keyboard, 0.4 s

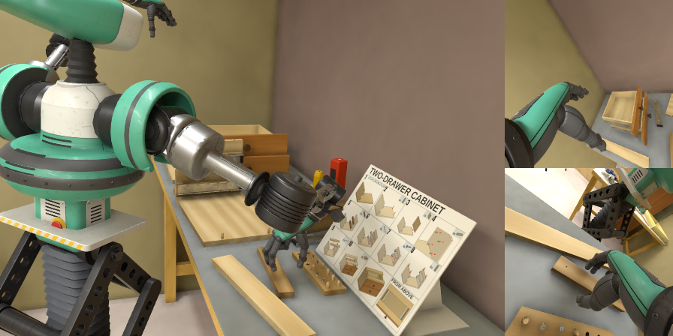R 119 594 1095, 0 100 1, -98 0 -21, 55, tips 15 12 124, 24 82 125, 6 82 125, -10 40 66, -21 39 60. L -323 46 1804, 32 92 22, -51 36 -79, 96, tips 15 12 123, 21 -106 124, 4 -106 125, -13 -107 122, -28 -104 102. Base. Camera 646, 2 30 95, 100 -5 0

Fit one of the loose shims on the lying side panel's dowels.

R> a4 w7
